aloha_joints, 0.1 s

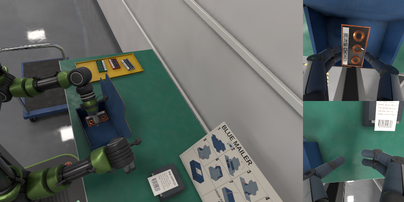R joints 11 -12 130 37 -108 87, 411 -233 136, 25 -13 -96, 1 -99 13, 36, tips 0 -27 129, 12 26 131, -12 26 131. L joints -24 -14 126 34 -89 122, 354 37 108, 7 0 -100, 5 -100 0, 51, tips 0 34 145, 12 -34 147, -12 -34 147. Torso joints 646. Base. Camera 251 -494 913, 40 50 -76, 88 -45 16
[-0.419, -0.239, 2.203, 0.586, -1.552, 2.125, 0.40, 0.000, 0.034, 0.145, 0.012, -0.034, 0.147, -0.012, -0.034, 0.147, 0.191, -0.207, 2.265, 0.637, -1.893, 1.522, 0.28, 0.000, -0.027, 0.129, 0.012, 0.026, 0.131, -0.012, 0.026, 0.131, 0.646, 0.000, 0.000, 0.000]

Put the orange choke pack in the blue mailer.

[-0.424, -0.250, 2.172, 0.585, -1.514, 2.105, 0.29, 0.000, 0.021, 0.142, 0.012, -0.023, 0.145, -0.012, -0.024, 0.145, 0.191, -0.207, 2.265, 0.637, -1.893, 1.521, 0.28, 0.000, -0.028, 0.129, 0.012, 0.026, 0.131, -0.012, 0.026, 0.131, 0.646, 0.000, 0.000, 0.000]
